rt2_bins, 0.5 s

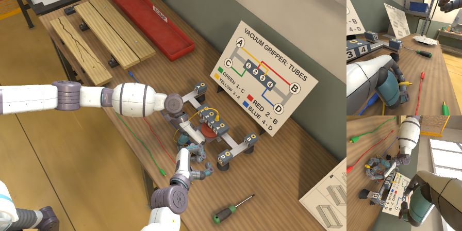R 707 -300 233, 89 -18 -41, 24 97 8, 9, tips 24 37 134, 26 79 135, 9 54 93. L 723 -179 5, -51 -39 -77, -63 78 2, 0, tips 25 -42 133, 27 -71 136, 9 -55 81. Camera 321 -635 1229, 32 46 -83, 82 -57 0

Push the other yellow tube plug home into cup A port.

0 128 128 128 128 128 128 234 128 128 128 128 128 128 128 128 128 128 128 128 128 128 128 255 129 126 127 128 130 127 128 127 126
